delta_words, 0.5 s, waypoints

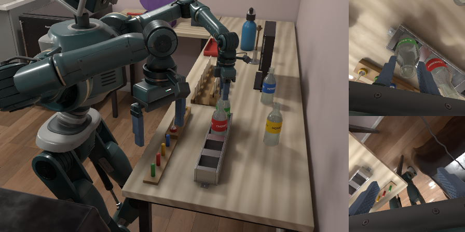R -24 429 692, 0 100 0, -71 0 -71, 110. L 199 616 1260, 1 100 0, 14 0 -99, 39. Base. Camera 773, 1 49 87, 100 -2 0

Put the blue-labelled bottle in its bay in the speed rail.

R away 1 L up 21 tipaway 0 open 2 B500500500
